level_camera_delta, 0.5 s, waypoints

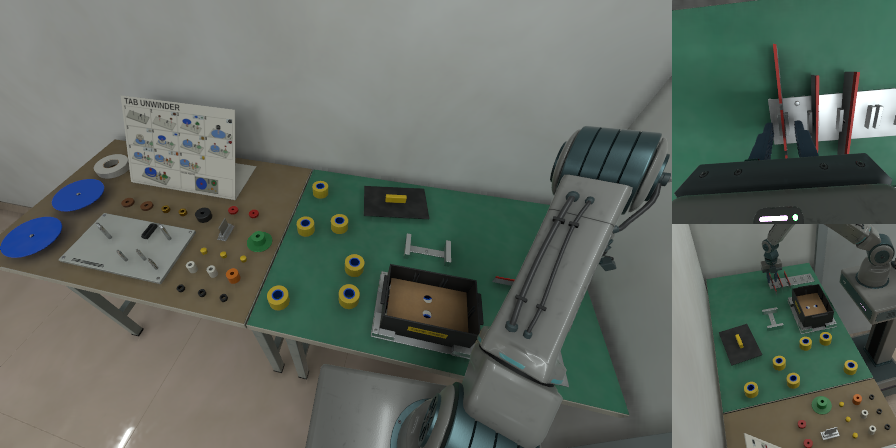R 546 738 413, 0 100 0, -23 0 -97, 29. Base. Camera 1570, 0 76 65, 100 0 0

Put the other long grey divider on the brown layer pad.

R500501500500500500471 B500500500
